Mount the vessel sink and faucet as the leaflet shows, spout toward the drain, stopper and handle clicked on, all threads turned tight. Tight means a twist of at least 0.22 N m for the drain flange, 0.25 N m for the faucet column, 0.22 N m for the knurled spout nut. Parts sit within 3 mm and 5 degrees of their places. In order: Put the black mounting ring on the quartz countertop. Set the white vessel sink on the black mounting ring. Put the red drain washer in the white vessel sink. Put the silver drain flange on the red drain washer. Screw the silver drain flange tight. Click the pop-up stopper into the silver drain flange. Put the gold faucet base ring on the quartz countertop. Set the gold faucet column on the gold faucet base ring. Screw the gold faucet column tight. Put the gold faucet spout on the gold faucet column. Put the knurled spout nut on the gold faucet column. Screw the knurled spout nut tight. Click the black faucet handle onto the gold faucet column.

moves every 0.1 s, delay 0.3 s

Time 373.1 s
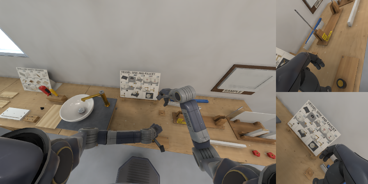C549 R544631344499600501484499599054t515512624i524582625m507581625r490540566l478539559e576627263 L535687304500600500426500433054t515488625i523419625m506418625r490460566l478460559e436626284

hold
L501503497
L500508498
L499515498
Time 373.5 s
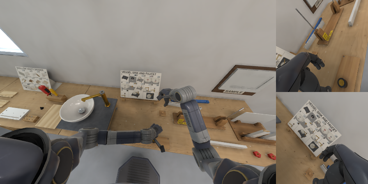C549 R545631343500600500484500599054t515512624i524582625m507581625r490540566l478539559e578627261 L536688303500600500426500433054t515488625i523419625m506418625r490460566l478460559e438626282

L499521497500501500500
L499524496
L500523495
L500517496
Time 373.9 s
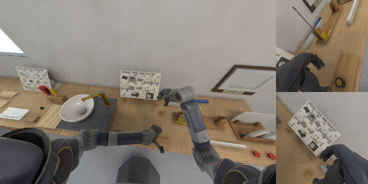C549 R545631343500600501484499599054t515512624i524582625m507581625r490540566l478539559e577627262 L535693303500600500426500433054t515488625i523419625m506418625r490460566l478460559e438627281

L500511497500501500500
L500505499
hold
hold
